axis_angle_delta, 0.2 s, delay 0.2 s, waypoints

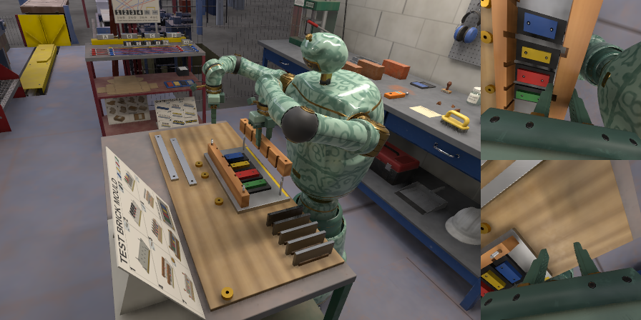R 424 -301 992, 0 0 -100, -30 -95 0, 46. L 331 -7 1014, 1 1 -100, -100 -1 -1, 28. Base. Camera 818 854 1564, -35 -76 -54, -92 39 5

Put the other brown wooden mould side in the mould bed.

right position: 0.0 0.1 0.0; rotation: 0.03 -0.77 0.63 0.1; gripper: 4.5
left position: 0.0 0.1 -0.3; rotation: -0.13 0.11 -0.98 0.3; gripper: 1.8
base: 0.0 -0.1 0.0
